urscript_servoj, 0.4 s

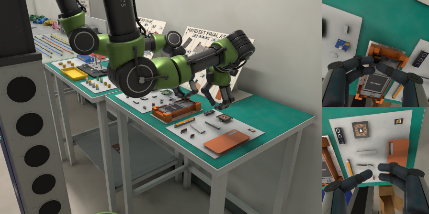R joints 8 0 100 41 -103 90, 460 -204 96, 0 0 -100, 0 -100 0, 10, tips 0 -14 129, 12 13 131, -12 13 131. L joints -18 8 81 36 -71 113, 512 21 40, 0 0 -100, 22 -98 0, 2, tips 0 10 129, 12 -12 131, -12 -7 130. Torso joints 735. Base. Camera -229 -817 527, 54 73 -43, 80 -60 -2
servoj([0.1391, -0.0030, 1.7507, 0.7105, -1.7924, 1.5754]) # right
rq_move(234) # right
set_thumb([0.000, -0.014, 0.129]) # right
set_index([0.012, 0.013, 0.131]) # right
set_middle([-0.012, 0.013, 0.131]) # right
servoj([-0.3054, 0.1479, 1.4089, 0.6290, -1.2330, 1.9782]) # left
rq_move(250) # left
set_thumb([0.000, 0.010, 0.129]) # left
set_index([0.012, -0.012, 0.131]) # left
set_middle([-0.012, -0.007, 0.130]) # left
set_torso([0.735])
set_base([0.000, 0.000, 0.0000])

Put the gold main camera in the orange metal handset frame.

servoj([0.1405, -0.0025, 1.7507, 0.7110, -1.7940, 1.5749]) # right
servoj([-0.3077, 0.1517, 1.3949, 0.6293, -1.2217, 1.9660]) # left
rq_move(255) # left
set_thumb([0.000, 0.008, 0.128]) # left
set_index([0.012, -0.008, 0.130]) # left
